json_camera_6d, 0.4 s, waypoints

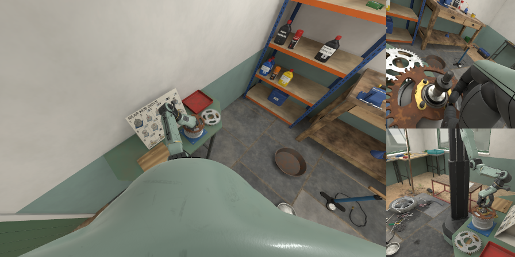R -15 -17 990, 8 42 90, 98 10 -14, 0, tips 22 42 129, 24 69 131, 8 53 81, -13 50 72. Base. Head -3 58. Camera 973, 0 -53 -85
{"arm": {"position": [-0.015, -0.017, 0.990], "rotation": [0.151, -0.902, 0.405, 0.985, 0.102, -0.139], "gripper": 0.000, "thumb": [0.022, 0.042, 0.129], "index": [0.024, 0.069, 0.131], "middle": [0.008, 0.053, 0.081], "ring": [-0.013, 0.050, 0.072]}, "base": [0.000, 0.000, 0.000], "head": [-0.055, 1.013]}

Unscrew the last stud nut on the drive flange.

{"arm": {"position": [-0.014, -0.016, 0.991], "rotation": [-0.292, -0.877, 0.382, 0.956, -0.279, 0.092], "gripper": 0.000, "thumb": [0.023, 0.050, 0.125], "index": [0.026, 0.061, 0.127], "middle": [0.008, 0.054, 0.078], "ring": [-0.013, 0.050, 0.070]}, "base": [0.000, 0.000, 0.000], "head": [-0.054, 1.013]}
